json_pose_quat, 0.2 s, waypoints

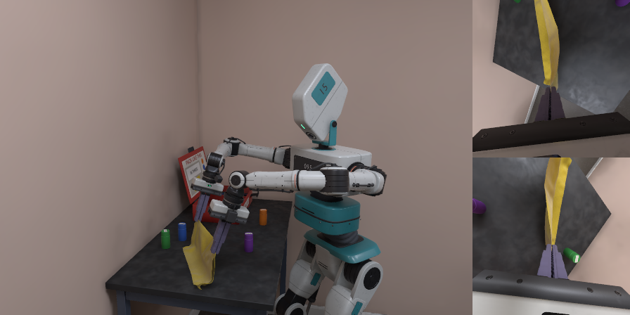R 558 -208 137, 32 2 -95, 93 -17 32, 2. L 610 88 137, 30 -12 -94, -93 16 -32, 2. Base. Camera 1053 1092 669, -45 -87 -19, -89 46 0
{"right": {"position": [0.558, -0.208, 0.137], "rotation": [0.100, 0.753, 0.637, 0.130], "gripper": 0.002}, "left": {"position": [0.610, 0.088, 0.137], "rotation": [0.078, -0.629, 0.759, -0.147], "gripper": 0.002}, "base": [0.000, 0.000, 0.000]}

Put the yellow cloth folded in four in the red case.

{"right": {"position": [0.527, -0.203, 0.107], "rotation": [0.074, 0.758, 0.639, 0.111], "gripper": 0.000}, "left": {"position": [0.578, 0.093, 0.107], "rotation": [0.054, -0.634, 0.762, -0.123], "gripper": 0.001}}
